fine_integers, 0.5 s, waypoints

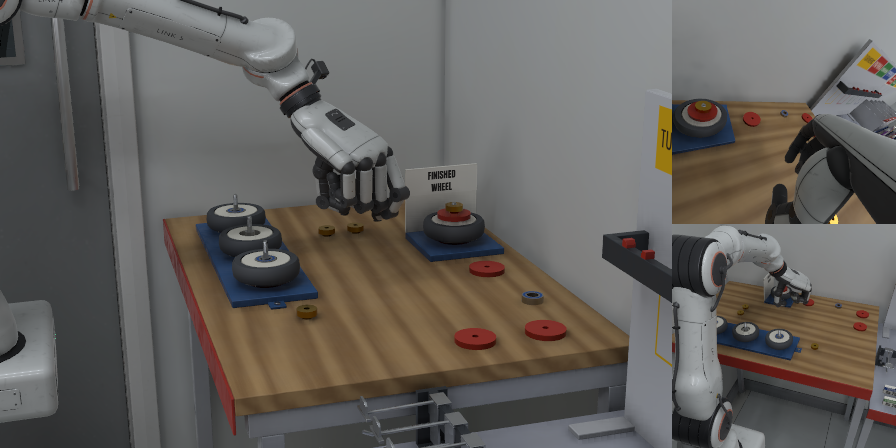R 661 -44 97, 6 8 -99, 67 -74 -2, 23, tips 24 35 154, 24 98 156, 9 62 105, -14 57 94, -30 56 84. Base. Camera 219 -1579 590, 24 92 -30, 97 -26 -2
66129,-4418,9668,-28770,-11063,-1367,2305,2393,3535,15448,2368,9778,15608,884,6163,10532,-1413,5712,9406,-3045,5594,8388,0,0,0

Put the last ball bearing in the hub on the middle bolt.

80530,-16057,5540,-28875,-11039,-1551,2290,2405,3528,15528,2346,9772,15598,875,6096,10523,-1419,5707,9433,-3009,5592,8397,16,-2,0
